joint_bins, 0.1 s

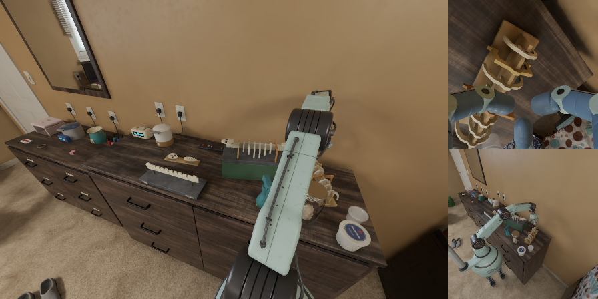R joints 95 52 49 -10 74 66, -117 -683 1099, -25 -9 -96, -90 -36 27, 19, tips 0 -18 132, 15 9 132, -15 9 132. Torso joints 312. Base. Head -64 36. Camera 8 131 1580, 36 -73 -59, -90 -44 0

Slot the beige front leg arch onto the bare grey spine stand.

128 130 134 127 120 130 34 128 128 128 128 128 128 128 128 128 128 128 128 128 128 128
